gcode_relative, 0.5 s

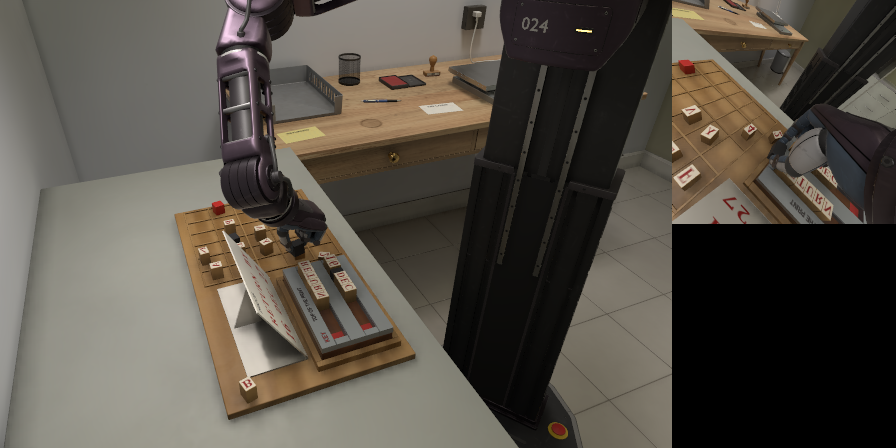R 332 -291 91, -7 -20 -98, -93 36 0, 7, tips 12 26 104, 13 53 105, 6 38 53, -9 35 47, -18 35 43. Base. Camera 874 130 591, -70 -44 -56, -54 84 0

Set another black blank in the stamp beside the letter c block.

G91 G1 X25.7 Y106.0 Z-1.4 A-0.4 B-0.1 C-11.8 S0.0
M100 (ring) -0.3 1.2 -0.2
